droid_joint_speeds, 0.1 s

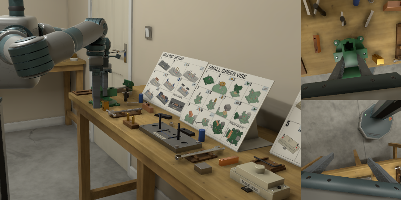R joints 94 78 -78 140 -78 99 -117, 375 -369 189, 0 0 -100, 0 100 0, 128. L joints 79 55 -86 136 -98 91 100, 428 244 65, 0 0 -100, 33 -94 0, 42. Torso joints 710. Base. Camera 343 -1667 535, 17 95 -26, 98 -17 2

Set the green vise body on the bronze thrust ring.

[0.00, -0.01, 0.00, -0.02, 0.00, 0.01, -0.01, 0.00, -0.05, -0.01, -0.01, -0.03, -0.06, -0.01, 0.01, 0.75, -0.003, 0.000, 0.000, 0.00]
